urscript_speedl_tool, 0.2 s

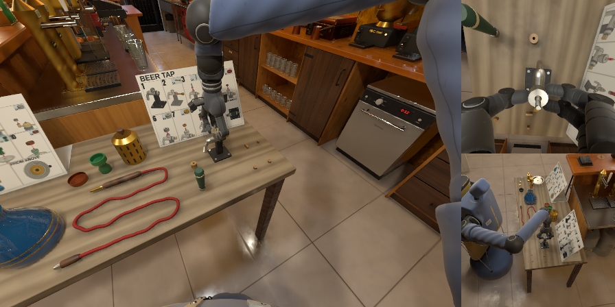R -58 423 530, 0 100 0, -49 0 87, 22, tips 0 -26 158, 15 20 159, -15 18 160. Head 2 45. Camera 537, 0 71 71, 100 0 0

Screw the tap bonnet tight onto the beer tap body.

speedl(in_tool([0.003, -0.002, -0.003, 0.00, 0.00, 0.66]), a=5)
rq_move(242)
set_thumb([0.000, -0.026, 0.011])
set_index([0.000, 0.022, 0.012])
set_middle([0.000, 0.018, 0.010])
set_head([0.00, 0.00])
